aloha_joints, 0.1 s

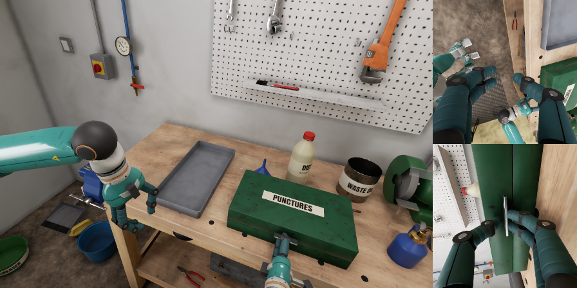R joints 98 64 -107 133 -14 -95 -60, 554 -191 61, 99 -6 -14, -14 1 -99, 7, tips 0 -13 145, 12 11 146, -12 12 146. L joints 111 80 -53 125 -67 93 57, 394 162 209, 15 -18 -97, 93 -31 20, 26, tips 0 22 145, 12 -21 147, -12 -21 146. Torso joints 426. Base. Camera 96 -93 665, 80 22 -55, 30 -95 5
[1.943, 1.389, -0.922, 2.176, -1.174, 1.618, 0.995, 0.21, 0.000, 0.022, 0.145, 0.012, -0.021, 0.147, -0.012, -0.021, 0.146, 1.704, 1.113, -1.861, 2.319, -0.245, -1.658, -1.055, 0.06, 0.000, -0.013, 0.145, 0.012, 0.011, 0.146, -0.012, 0.012, 0.146, 0.426, 0.000, 0.000, 0.000]

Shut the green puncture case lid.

[1.943, 1.390, -0.922, 2.176, -1.174, 1.617, 0.995, 0.21, 0.000, 0.022, 0.145, 0.012, -0.022, 0.146, -0.012, -0.022, 0.146, 1.697, 1.109, -1.863, 2.315, -0.259, -1.663, -1.050, 0.05, 0.000, -0.013, 0.146, 0.012, 0.010, 0.147, -0.012, 0.010, 0.146, 0.426, 0.000, 0.000, 0.000]
